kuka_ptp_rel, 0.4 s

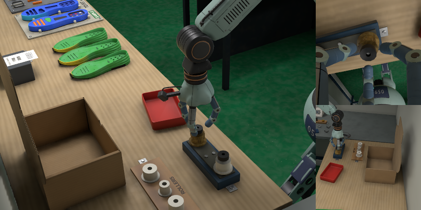R joints 6 18 101 1 51 128, 462 -50 99, -1 0 -100, -70 -71 1, 44, tips 0 -30 146, 26 15 147, -26 15 146. Torso joints 234. Camera 953 822 876, -33 -75 -57, -90 44 -7

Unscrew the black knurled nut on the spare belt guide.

PTP_REL {A1 -0.01, A2 0.76, A3 0.53, A4 0.02, A5 -1.28, A6 -0.03}
GRIP(44.0)
SET_index({index_x -1.0, index_y -0.1, index_z 0.4})
